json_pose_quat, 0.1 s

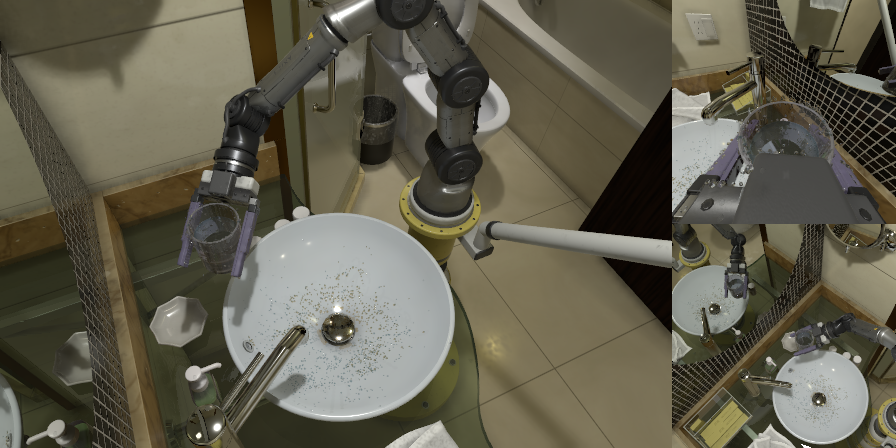R 495 92 1067, 53 72 -45, 80 -60 0, 73. Camera 487 531 1670, -25 -56 -79, -91 41 0
{"arm": {"position": [0.495, 0.092, 1.067], "rotation": [0.236, -0.762, -0.381, -0.468], "gripper": 0.073}}

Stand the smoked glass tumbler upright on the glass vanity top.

{"arm": {"position": [0.484, 0.046, 1.054], "rotation": [0.197, -0.791, -0.322, -0.482], "gripper": 0.067}}
